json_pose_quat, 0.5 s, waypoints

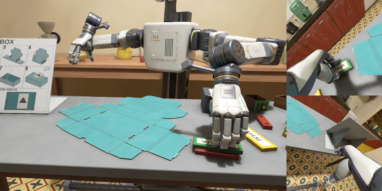R 438 -302 154, 0 0 -100, 100 0 0, 96, tips 15 -12 123, 21 106 124, 4 106 125, -13 107 122, -28 104 102. L 687 398 38, 0 0 -100, -96 -28 0, 25, tips 15 -27 124, 21 -65 125, 4 -68 125, -12 -62 122, -28 -64 109. Base. Camera 1151 444 287, -83 -46 -31, -49 87 1
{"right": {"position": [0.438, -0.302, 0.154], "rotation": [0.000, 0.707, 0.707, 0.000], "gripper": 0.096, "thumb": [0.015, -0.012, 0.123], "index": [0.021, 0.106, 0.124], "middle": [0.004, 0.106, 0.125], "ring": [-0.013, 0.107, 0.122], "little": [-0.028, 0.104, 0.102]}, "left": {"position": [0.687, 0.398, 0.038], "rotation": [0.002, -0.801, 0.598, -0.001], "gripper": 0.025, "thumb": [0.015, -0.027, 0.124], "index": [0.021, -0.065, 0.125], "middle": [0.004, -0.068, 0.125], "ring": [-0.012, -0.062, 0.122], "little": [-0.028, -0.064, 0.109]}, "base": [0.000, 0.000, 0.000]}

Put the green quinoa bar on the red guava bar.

{"left": {"position": [0.687, 0.398, 0.035], "rotation": [0.001, -0.801, 0.598, 0.001], "gripper": 0.064, "thumb": [0.015, -0.007, 0.124], "index": [0.021, -0.085, 0.125], "middle": [0.004, -0.085, 0.125], "ring": [-0.012, -0.085, 0.122], "little": [-0.028, -0.087, 0.109]}}
